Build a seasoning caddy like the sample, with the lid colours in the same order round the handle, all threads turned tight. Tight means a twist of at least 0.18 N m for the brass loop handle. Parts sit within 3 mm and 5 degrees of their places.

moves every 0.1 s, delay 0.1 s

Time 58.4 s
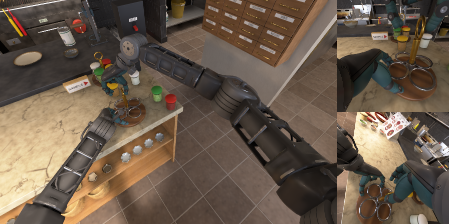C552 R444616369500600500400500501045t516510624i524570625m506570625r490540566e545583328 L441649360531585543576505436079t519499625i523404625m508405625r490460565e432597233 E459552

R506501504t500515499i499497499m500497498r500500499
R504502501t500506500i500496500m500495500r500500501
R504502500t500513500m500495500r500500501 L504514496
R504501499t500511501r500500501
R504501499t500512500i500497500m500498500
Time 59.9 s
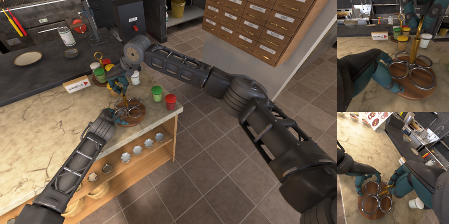C552 R447616372500600500405500531004t515534623i523554624m506553623r490540559e552582330 L441649360531585544576505436079t520499625i523404625m508405624r490460565e432597233 E459552

R501501499500532500500t501499501r500501501
R501502498500532500500m500499500r500500503e497495500
R501502498499530500500r500500503
R501502499499527500500t502500500r500499503
R501502499500523500500i501501500
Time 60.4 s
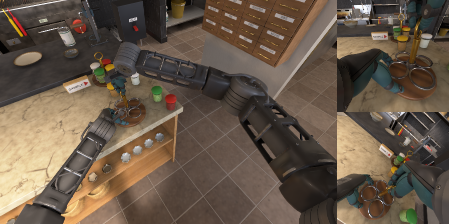C552 R447616372500600500436500577007t513532624i523553625m507555626r490541561e552580330 L441649360531585544576506436079t520499625i523404625m508405624r490460565e432597233 E459552

R501501498500520500500i501508500m500507499r500500502
R501501498500519500500
R501502499500519499500e486496497
R501501499500519499500r500500501
R501501499500518500500
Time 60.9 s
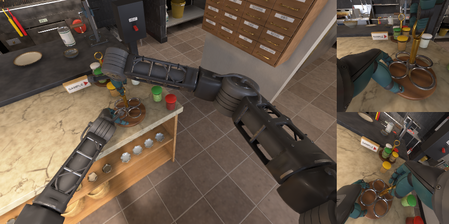C552 R447616372500600500467500595014t511532624i524561625m507560624r490541564e546579329 L441649360531585544576506436079t521499625i523404625m509405624r490460565e432597233 E459552

R501501500500518500500t504502500i499499500m499501500
R501501500500519500500t505505500i499498500m499499500r500500498
R502501500500519499500t505507499i499497500m499498500r500500497
R502501500500518499500
R502501499500518500500t506505499i500499500m500499499r500500497e482496494
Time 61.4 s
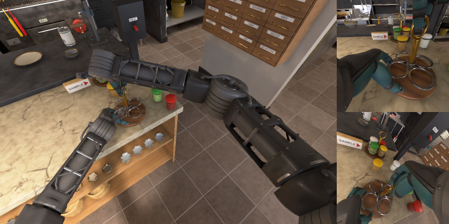C552 R446616372500600500500500600013t509532624i523559625m507561625r490541562e537578326 L441649360531585544576506435079t521499625i523404625m509405624r490460565e432597233 E459552

R502501499500519500500t506503500i500501500r500501498
R502502500500519499500t507502500m499499499
R502501500500517499500t507501500i501502500m499499500r500500501
R503501499500513500500
R503502498500508500500m499499500r500499502
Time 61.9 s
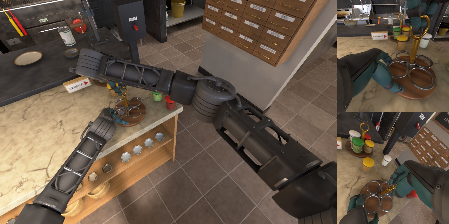C552 R446616373500600500530500595015t506531623i523560625m508562625r490541560e528577322 L441649360531585544576506435079t521499625i523404625m509405624r490460565e432597233 E459552

R503502498t509501501r500500502
Rr500500502
Rr500500502
hold
R502502498499503499500i500501500
R502502499499506500500r500500501
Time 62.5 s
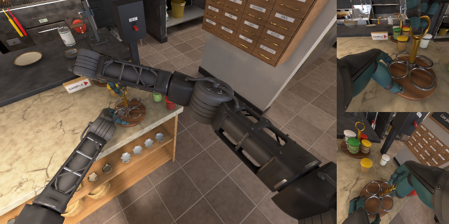C552 R446615373500600501534500594016t506531624i524561625m508562626r490541564e526577321 L441649360531585544576506435079t521499625i523404625m509405624r490460565e432597233 E459552

R501502499500509500500
R501502499500512500500
R501502498500513499500
R502502498500512500500
R502502498500508500500
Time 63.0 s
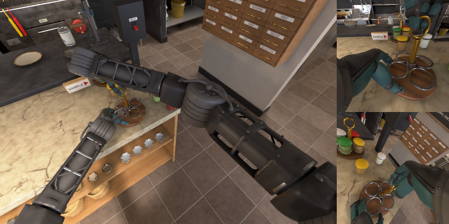C552 R446616373500600500548500588016t503531623i524562625m508563626r490541564e520575317 L441649360531585543576505435079t521499625i523404625m509405624r490460565e432597233 E459552

Rm498499499
hold
hold
R502502498500499500500t512498501i500503501m499501500
R502502497500495500500t510487502i500515502m499513501r500500501 L503513496
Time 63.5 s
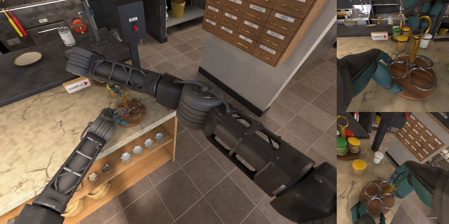C552 R446616373500600500553500585016t503531623i524562625m508563625r490541564e518575316 L441649360531585543576505435079t521499625i523404625m509405624r490460565e432597233 E459552

R502502497499491500500t508474502i500527501m499522501 L503510497
R502502498499488500500t507471501i500529500m500528501r500499501e515500510 L501505498
R503501499500487500500t505479499m499526498 L499499498
R501500499500486500500t504490499m499513499 L497492496
R499500499500486500500m499504499 L492482492e485490494
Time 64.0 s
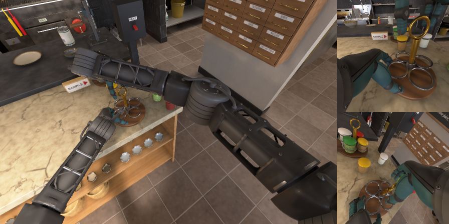C552 R446616373500600500537500593074t512503625i524592626m508590626r490540566e524576321 L441648360530585543576505436081t518500625i523404625m508404625r490460565e431596233 E459552

R499499499500487500500 L489473488t499502500m500499500r500500501e477486489
R500491500500491500500 L486465484e472485483
R501484500 L483460479t500501500e469484479
R503484500500498501500 L480456476e469482477
R508490501500498501500 L478456475e471482476
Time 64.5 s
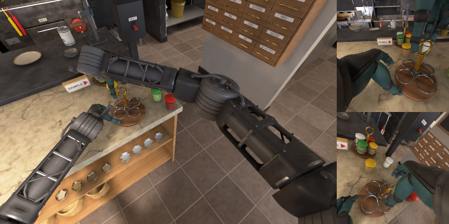C552 R447612373500600500520500598080t515499624i524595626m507595625r490540566e530575324 L435634353530585543577505436084t515503625i523404625m507404625r490460566e419590226 E459552

R521499504500496501500 L477459473e473484474
R534507506500492503500 L478465470e474485471
R545514507499488504500 L487477466e476490469
R552518507499486505500 L498491463
R554519508499484506500 L510500463
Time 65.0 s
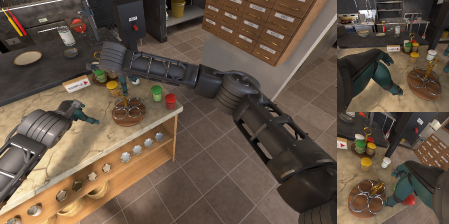C552 R459612375496600500508501600080t515499624i524595626m507595625r490540566e549578330 L424614337530585543577506436084t515503625i523404625m507404625r490460566e405582212 E459552

R554519509499483506500 L516503466
R554518509499483506500e571502492 L512500476
R553517509499484506500 L504495485
R549515509500486505500 L500495493
R542514508500489504500
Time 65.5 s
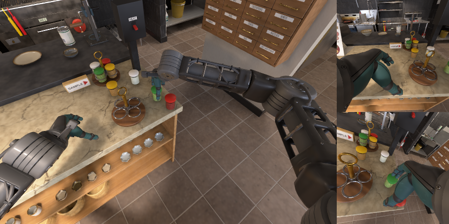C552 R487622380486599496478501598080t515499624i524595626m507595625r490540566e587581329 L429613322530585543577506436084t515503625i523404625m507404625r490460566e399583200 E459552

R529511505499492503500
R517508504499495502500
R507504502
R502502501500499501500
hold
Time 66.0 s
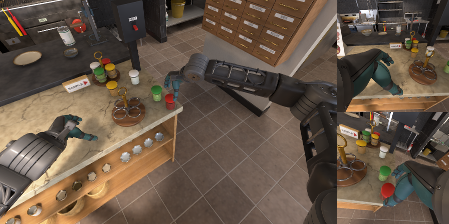C552 R501627382482598493465500594080t515499624i524595626m507595625r490540566e602580323 L428613322530585543576505436084t515503625i523404625m507404625r490460566e399583200 E459552

hold
R499506502t500504500i500497499m500496500
R498512504
R499519504i500497500 L500500500
R499522502t500504500m500498500
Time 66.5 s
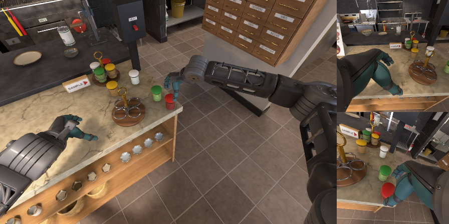C552 R501630383481598493465500594075t515502624i524592625m507592625r490540566e601581323 L429613322530585543576505436084t515503625i523404625m507404625r490460566e399583200 E459552

R500519500t500501500i500499500m500499500
R500513500
R500507500t500499500
hold
hold
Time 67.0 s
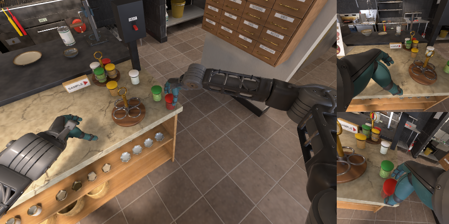C552 R500638383481598493465500593071t515504624i524590625m507590625r490540566e601583323 L429613322530585543576505436084t515503625i523404625m507404625r490460566e399583200 E459552

Rt500505500i500494500m500495500
hold
Rt500505500i500494500m500495500
Rt500505500i500494500m500495500
Rt500504500i500495500m500495500
Rt500504500i500495500m500495500
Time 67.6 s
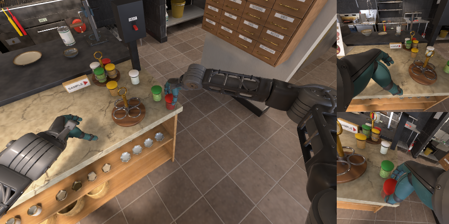C552 R500638383481598493465500593060t515509624i524583625m506584625r490540566e601583323 L429613322530585543576505436084t515503625i523404625m507404625r490460566e399583200 E459552

Rt500504500i500495500m500495500
Rt500504500i500495500m500495500
Rt499500500i499500500m500499500
Rt500507499i499498500m500498499
Rt501514498i499495499m500495498r500500497
Rt502518498i500492499m500492498
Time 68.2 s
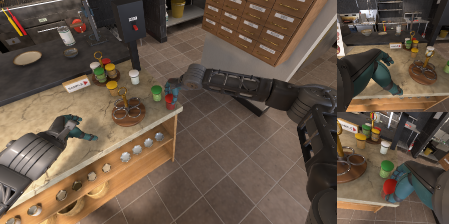C552 R500638383481598493465500593051t515513624i523578625m506579625r490540566e601583323 L429613322530585543576505436084t515503625i523404625m507404625r490460566e399583200 E459552

R500499501r500500497
R500495501t501518498i499490499m500490499r500500497
R498490500m499490498
R489486498r500500497
R478484496500499500500t501518497i499491499r500501497
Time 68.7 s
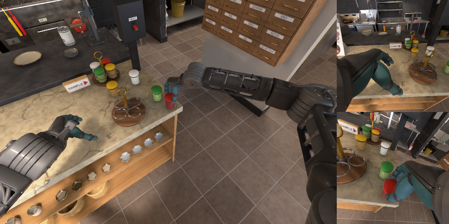C552 R500636383481598493465500594049t515514624i524577625m506578625r490540561e601583323 L429613322530585543576505436084t515503625i523404625m507404625r490460566e399583200 E459552

R466483494500498500500e474501511
R458482495500497500500e468501512
R455481499500496500500r500501498e461500513
R454481505500495500500
R454483510500493500500
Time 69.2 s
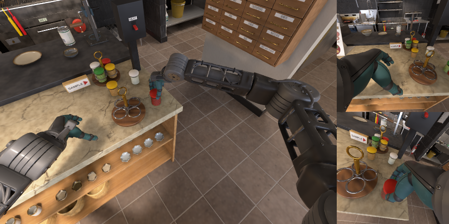C552 R480626382482598492460500592049t515514624i523577625m506578625r490541557e587583328 L429613322530585543576505436084t515503625i523404625m507404625r490460566e399583200 E459552

R454486512500493500500r500501499
R457493507501494500500
R462499499501495500500
R474504495
R486505495500498500500
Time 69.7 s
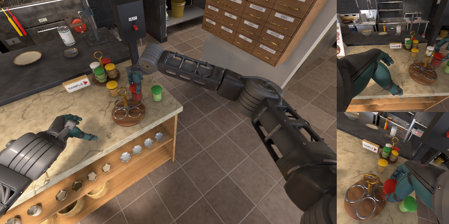C552 R458622384483598490450500587049t515514624i523577625m506578625r490542556e564583331 L429613322530585543576505436084t515503625i523404625m507404625r490460566e399583200 E459552

R495504498
hold
hold
hold
R499502498501500500500
R497507497
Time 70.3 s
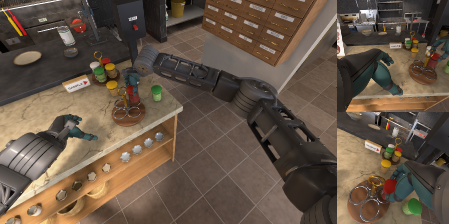C552 R456624383483598490449500586049t515514624i523577625m506578625r490542556e561584331 L429613322530585543576505436084t515503625i523404625m507404625r490460566e399583200 E459552

R497514497
R498519499
R500519500e501504499
R500517500t500518497r500501500
R500511500
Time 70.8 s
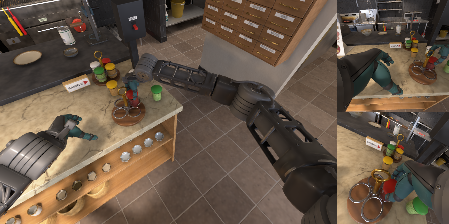C552 R455631382484598490449500586049t515514624i523577625m506578625r490542556e560587330 L429613322530585543576505436084t515503625i523404625m507404625r490460566e399583200 E459552

R500508500
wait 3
Rt500509499i500496499m500496499
Rt500499500i500499500m500499500
Rt500498500i500502500m500502500
Rt500496500i500504500m500504500
Rt500491500i500512500m500511500r500499502
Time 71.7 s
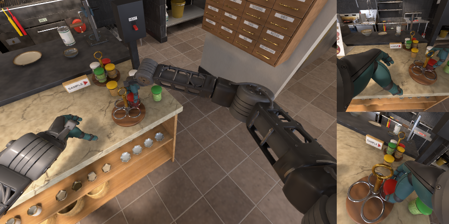C552 R455634382483598491449500586052t514512624i524578625m506579625r490543556e560588330 L429613322530585543576505436084t515503625i523404625m507404625r490460566e399583200 E459552

R500501500t500486500i500517500m500515500r500499505
Rt501490500i500513500m500512500r500499505
Ri500506500r500499505
Rr500499505
Rr500499504
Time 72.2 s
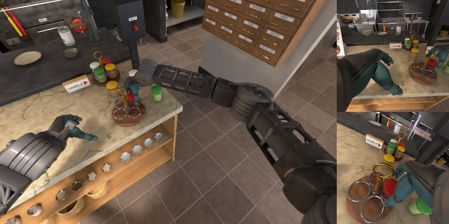C552 R455635382483598491449500586080t515499624i524594625m506594625r490542561e560588330 L429613322530585543576505436084t515503625i523404625m507404625r490460566e399583200 E459552

Rr500499503
hold
R500497500
R501492500
R501487501501500499500
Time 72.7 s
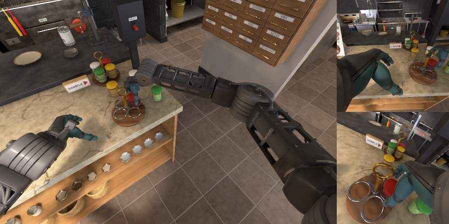C552 R455634382483598490449500586081t515499624i524594626m506595625r490541566e560588330 L429613322530585543576505436084t515503625i523404625m507404625r490460566e399583200 E459552

R501485501
R500486502503497496500
R501488506507494492500
R501490511510492490500
R502491517510492489500
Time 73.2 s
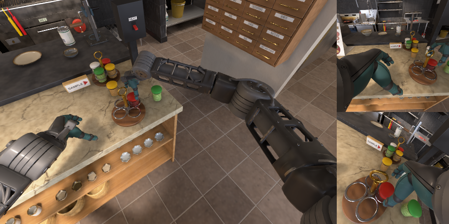C552 R456627384492600497444498583081t515499624i524594626m506595625r490541566e559585331 L429613322530585543576505436084t515503625i523404625m507404625r490460566e399583200 E459552

R503493520511491488500
R503494521511491488500
R503495521511491488500
R504496522511491488500
R505497524511491488500
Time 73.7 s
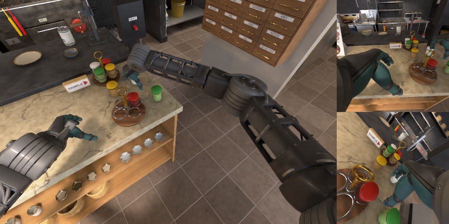C552 R458624394510598515432496573081t515499624i524594626m506595625r490541566e552581330 L429613322530585543576505436084t515503625i523404625m507404625r490460566e399583200 E459552

R506497526511491489500
R507498526511492489500e489491499
R508498526510492489500e490492498
R507498523509493491500
R505499516506495494500
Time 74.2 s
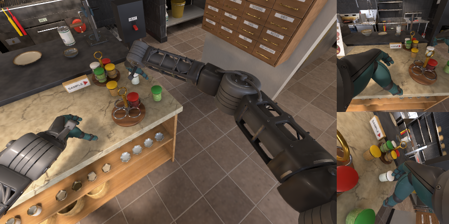C552 R462622410527588538420499559081t515499624i524594626m506595625r490541566e546577329 L429613322530585543576505436084t515503625i523404625m507404625r490460566e399583200 E459552

R502500508504497496500
R501500503
hold
hold
hold
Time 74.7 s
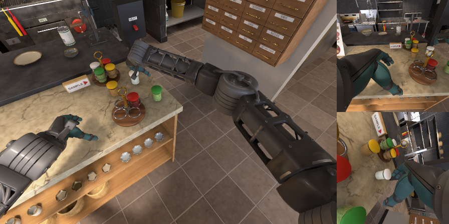C552 R463622414530585543417500556081t515499624i524594626m506595625r490541566e544577329 L429613322530585543576505436084t515503625i523404625m507404625r490460566e399583200 E459552

R501500500
R503500501 B500500502
R505501502500501500500 B500500503
R507501502 B500500505
R510500502500502500500 B500500507
R513499503 B500500509
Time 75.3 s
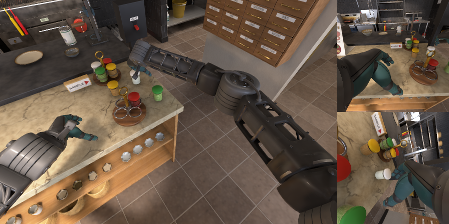C552 R465622414530585543418500557081t515499624i524594626m506595625r490541566e546577329 L429613322530585543576505436084t515503625i523404625m507404625r490460566e399583200 E459552

R515500504500502500500 B500500510
R517500505500502500500 B500500511
R520500505500503500500 B500500513
R522500505500503500500 B500500515
R524500505500503500500 B500500516
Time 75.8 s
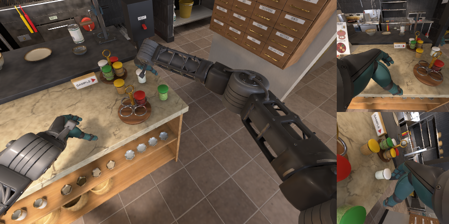C552 R474622416532585542420500560081t515499624i524594626m506595625r490541566e553577331 L429613322530585543576505436084t515503625i523404625m507404625r490460566e399583200 E459552

R526500505500504500500 B500500517
R528500506499504500500 B500500519
R530500506499504500500 B500500520
R531500505500504500500 B500500521
R533500505500504500500e525496500 B500500522
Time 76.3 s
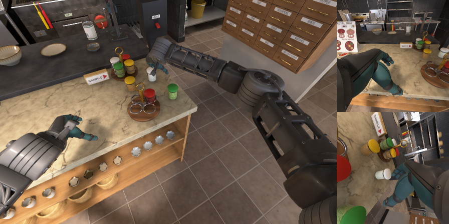C552 R488622419534585539424500566081t515499624i524594626m506595625r490541566e563578332 L429613322530585543576505436084t515503625i523404625m507404625r490460566e399583200 E459552

R534500505500505500500 B500500523
R535500505500505500500 B500500523
R536500503500505500500 B500500524
R537500503500505500500 B500500524
R538500502500505500500 B500500525
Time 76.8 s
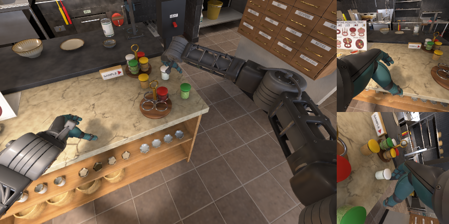C552 R506622422537585536430500572081t515499624i524594626m506595625r490541566e577576331 L429613322530585543576505436084t515503625i523404625m507404625r490460566e399583200 E459552

R538500502500505500500 B500500525
R538500501500505500500 B500500525
R538500500500505500500 B500500525
R538500500500505500500 B500500525
R538500499500505500500 B500500525
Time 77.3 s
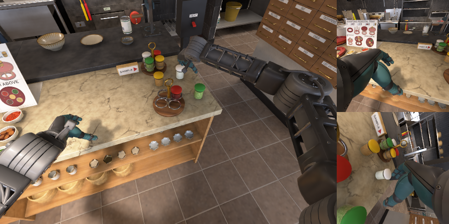C552 R526622422540585533437500578081t515499624i524594626m506595625r490541566e591576328 L429613322530585543576505436084t515503625i523404625m507404625r490460566e399583200 E459552

R537500499500505500500 B500500524
R536500498500505500500 B500500524
R535500497500504500500 B500500523
R533500496499504500500 B500500523
R533500497499504500500 B500500522
